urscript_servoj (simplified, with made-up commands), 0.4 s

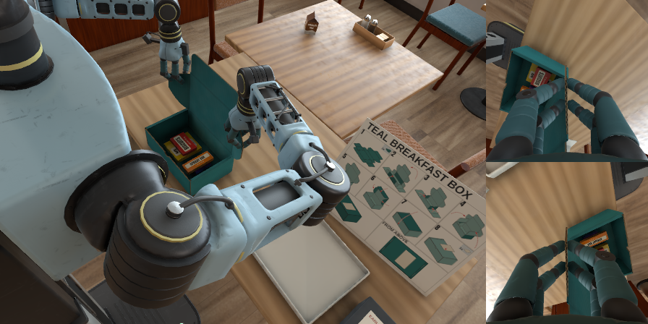R joints 68 11 -87 79 69 -78 -83, 467 37 202, 3 10 -99, -89 46 2, 0, tips 18 -7 131, 19 7 131, -19 7 131, -19 -7 130. L joints 36 62 -47 97 71 -81 -126, 467 338 204, 4 -10 -99, 88 47 -1, 0, tips 19 5 131, 19 -9 131, -19 -7 131, -19 7 129. Torso joints 856. Base. Camera 22 -367 899, 46 39 -80, 75 -65 11
right: servoj([1.1812, 0.1891, -1.5234, 1.3869, 1.2043, -1.3661, -1.4547])
right: rq_move(255)
right: set_thumb([0.018, -0.007, 0.131])
right: set_index([0.019, 0.007, 0.131])
right: set_middle([-0.019, 0.007, 0.131])
right: set_ring([-0.019, -0.007, 0.130])
left: servoj([0.6312, 1.0818, -0.8178, 1.6871, 1.2376, -1.4201, -2.1959])
left: rq_move(255)
left: set_thumb([0.019, 0.005, 0.131])
left: set_index([0.019, -0.009, 0.131])
left: set_middle([-0.019, -0.007, 0.131])
left: set_ring([-0.019, 0.007, 0.129])
set_torso([0.856])
set_base([0.000, 0.000, 0.0000])

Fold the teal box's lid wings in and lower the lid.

right: servoj([1.1298, 0.1355, -1.5092, 1.4602, 1.0458, -1.4427, -0.7212])
right: set_thumb([0.018, 0.002, 0.127])
right: set_index([0.019, -0.006, 0.125])
right: set_middle([-0.019, -0.005, 0.125])
right: set_ring([-0.019, 0.005, 0.125])
left: servoj([0.5494, 1.1496, -0.8166, 1.8765, 1.1478, -1.3538, -1.4508])
left: rq_move(254)
left: set_thumb([0.019, -0.004, 0.127])
left: set_index([0.019, 0.003, 0.125])
left: set_middle([-0.019, 0.005, 0.125])
left: set_ring([-0.019, -0.002, 0.126])
set_base([0.000, 0.000, -0.0003])
